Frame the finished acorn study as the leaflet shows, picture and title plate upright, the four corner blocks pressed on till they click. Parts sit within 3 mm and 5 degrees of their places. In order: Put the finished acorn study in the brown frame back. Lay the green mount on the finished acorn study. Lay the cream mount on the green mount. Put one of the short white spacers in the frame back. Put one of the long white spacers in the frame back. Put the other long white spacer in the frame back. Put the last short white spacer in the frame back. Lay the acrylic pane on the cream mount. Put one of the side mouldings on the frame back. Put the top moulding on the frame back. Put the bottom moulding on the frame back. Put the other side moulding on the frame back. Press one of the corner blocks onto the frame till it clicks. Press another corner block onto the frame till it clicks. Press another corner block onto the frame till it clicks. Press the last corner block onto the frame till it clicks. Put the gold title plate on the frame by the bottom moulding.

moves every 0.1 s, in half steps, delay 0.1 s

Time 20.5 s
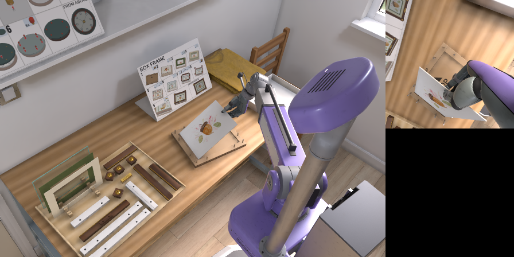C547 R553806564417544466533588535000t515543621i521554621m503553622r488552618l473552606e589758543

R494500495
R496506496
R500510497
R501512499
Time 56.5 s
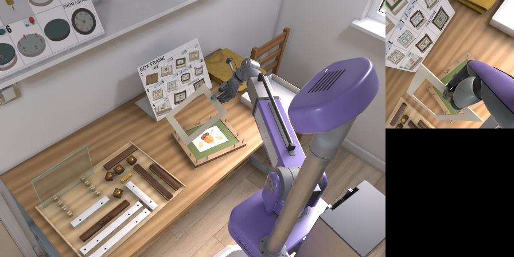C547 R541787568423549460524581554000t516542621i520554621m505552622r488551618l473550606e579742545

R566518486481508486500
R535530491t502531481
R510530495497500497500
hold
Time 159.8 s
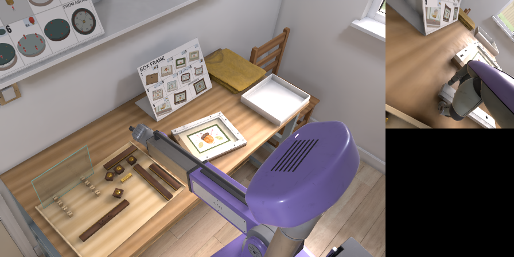C547 R475843534499600500570501571024t515517622i515576623m506536586r491531576l481532568e474786493

hold
R501494499t500498500l501500503
R501484499
R503470500t500501500l501500501
R503460500t500503500
R503454500t500504500
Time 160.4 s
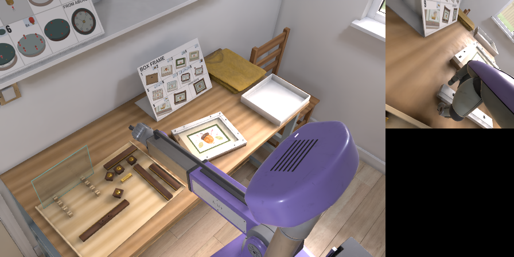C547 R475840534500600500570500571026t515515622i515576623m506536586r491532578l482532570e474784493

R501450499
R501450499l500500501
R500454500
R503468500
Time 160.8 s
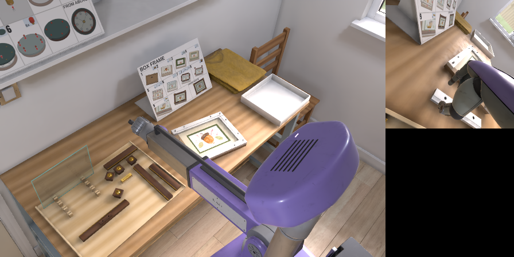C547 R475831534499600500570500571022t515519622i515576623m506536586r491532578l482532570e474776493

R503482500
hold
hold
hold
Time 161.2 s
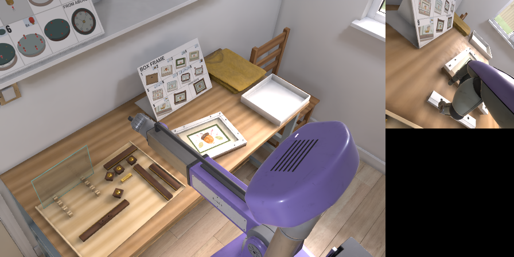C547 R475827534500600500570500571022t515519622i515576623m506536586r491532578l482532571e474772493

R503490500t500502500i500498500
R503480500t500507499i500493500m500499498r500499497l501500498
R501476499t500502500i500499500m500500501r500500499l501500500
R501480499t500499500m500500501l500500501
R501486499i500504500r500500501
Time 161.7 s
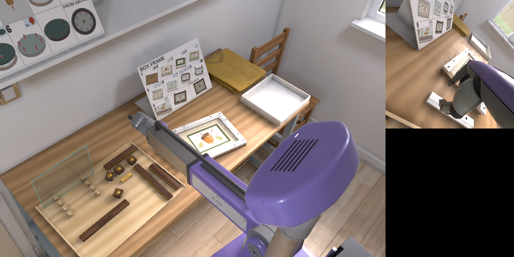C547 R475824534500600500570500571015t515523622i515571623m506536586r491531577l482532569e475770493

hold
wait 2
R503498500t500499500i500502500
Rt500493501i501509500m499506510
Rt500485501i502514499m498521526
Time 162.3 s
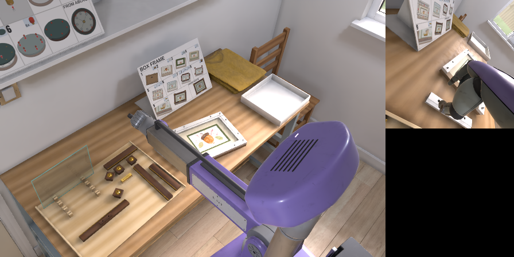C547 R475822534500600500570500571021t515520622i515575623m506536587r491532579l481532571e474769493

Rt500476500i507522497m497550534
Rt500477499i507519496m501556526
Ri506514497m502541511
Rt500492499i503505499m502520501
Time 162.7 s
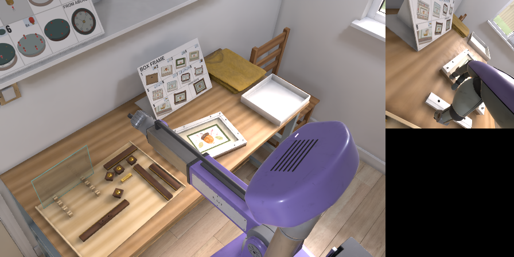C547 R475822534500600500570500571075t515498623i521597621m504579622r491532579l481532571e474769493

Rm501513499
Ri500501500
R508498494t500504500i500498500m500496499
R517496483t500508500i500495501m500489499
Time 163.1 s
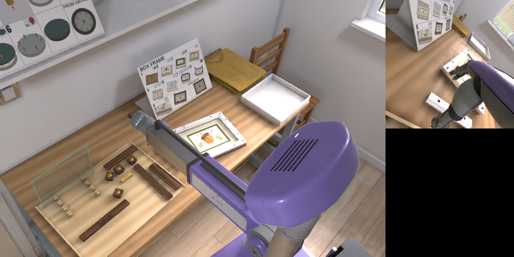C547 R475822534500600500570500571093t515490622i524602620m506603623r491532579l481532571e474769493

R534494468t500511500i500492502m500489500
R548494455t500511500i500492502m500491500
R554502449t500511500i500491502m500491500
R551518449500498500500t500511500i500491502m500489500
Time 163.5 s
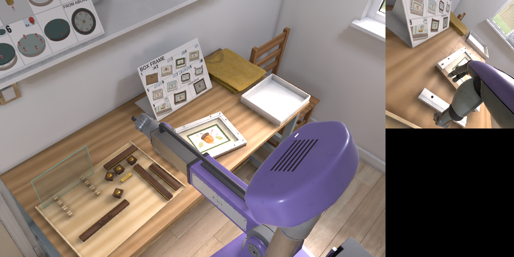C547 R481822529499600500570500571078t515501622i524595621m506592623r491532579l481532571e480768487

R538534464t500510500i500490501m500489500
R520546480t500507500i500489500m500489500
R507546495t500505500i500489500m500495500
R501540499t500505500i500494500m500495500
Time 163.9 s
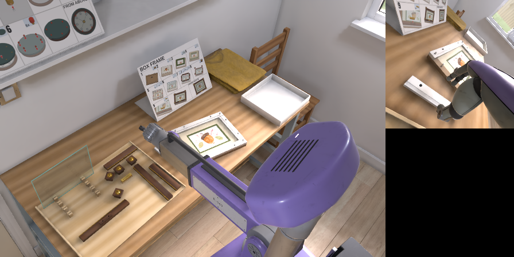C547 R488828521499600500569500572053t515513622i524583623m506579623r491532579l481532571e488773480

R503526500t500506500i500495500
Rt500497500i500499500m500499500
Rt500502499i500495500m500496499r500499497l501500498
Rt500499500i500498500m500499500r500500499l501501500
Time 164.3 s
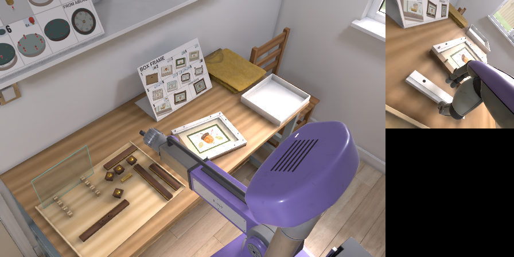C547 R488834521500600500569500572042t515518622i524575623m506574623r491532579l481532571e488778480

Rt500503500
Rt500504500
R501500499i500499500m500499500
R500510500t500501500i500501500m500501500
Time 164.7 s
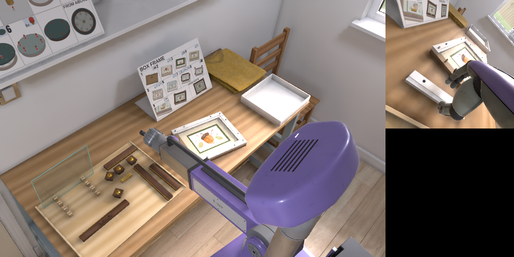C547 R488834521500600500569500572039t515519622i524573623m506573623r491532578l482532570e488778480

R500522500t500501500
R501530499i500501500
R501530499
R503526500
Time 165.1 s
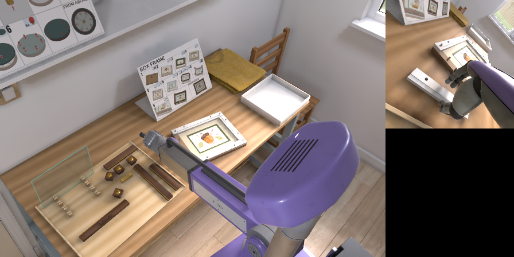C547 R488838521500600500569500572038t515521622i524574623m506574623r491532578l482532570e487782480

R503520500
R503510500
hold
hold
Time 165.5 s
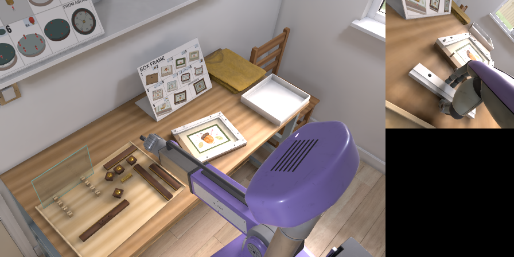C547 R488843521500600500569500572038t515521622i524574623m506574623r491532578l482532570e487786480

Rt500502500i500498500m500498500
Rt500505500i500495500m500495500
hold
Rt500505500i500495500m500495500
Rt500504500i500495500m500495500
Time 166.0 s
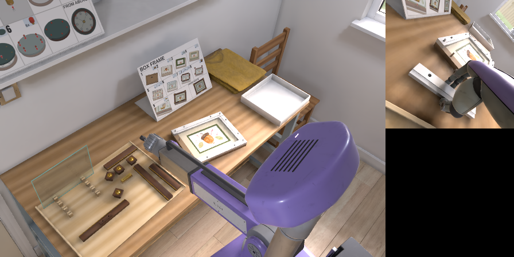C547 R488843521500600500569500572030t515525622i524570623m506569623r491532578l482532570e487786480

Rt500501500i500495500m500495500
Rt500503499i500498499m500499499
R501500499t501511497i499496499m500496498r500499497l501499498
Rt501518494i499493498m500493497r500499496l501499496
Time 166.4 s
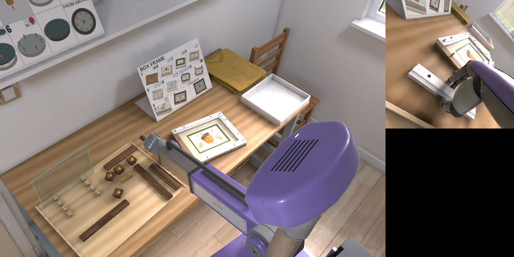C547 R488843521500600500569500572027t515525622i524567623m506567623r491532578l482532570e487786480

Rt502519494i499492498m500492497r500499496l502499496
R501496501i499491498m500491497r500499496l502499496
R501486501r500499496l502500496
R501474499r500499496l501499496
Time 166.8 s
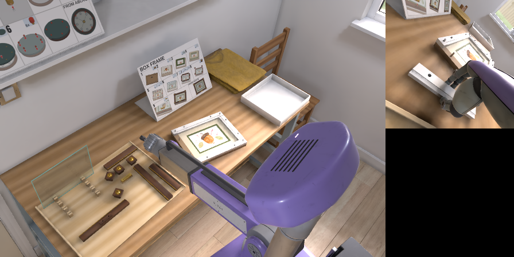C547 R488843521500600500569500572025t515527621i524567623m507567623r492530574l483531565e487786480

R501464499m499491497r500499496l501499496
R501460499r500499496l500499496
R503458500
R503460500r500499496
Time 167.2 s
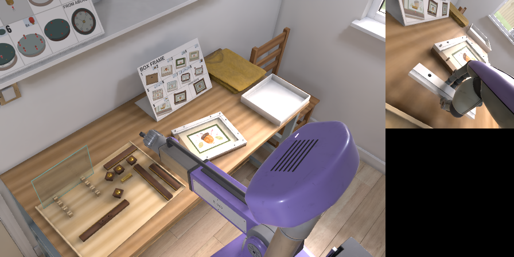C547 R488836521500600500569500572025t515527622i524567623m506567623r492529569l484530560e487780480

R501462501
R501470499r500500496l501501499
R501480499
hold
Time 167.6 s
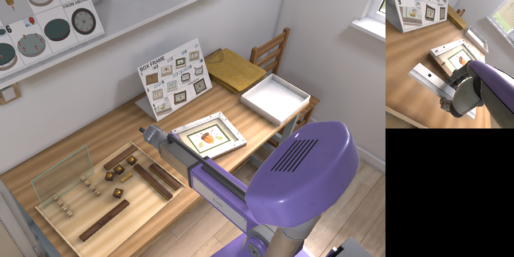C547 R488829521500600500569500572025t516527622i524567623m506567623r492529566l484530558e488774480

Rr500500497l500501500
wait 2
R501480501
R500462506500496500500
R496458529500478500500
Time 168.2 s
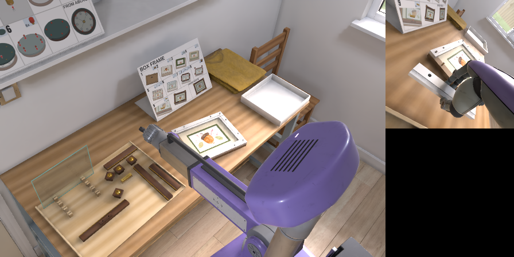C547 R488828521500600500569500572025t516527622i524567623m506567623r492529565l483531557e488773480

R489468552500458500500
R482482565500444500500
R480492565501440501500
R479498559501438501500
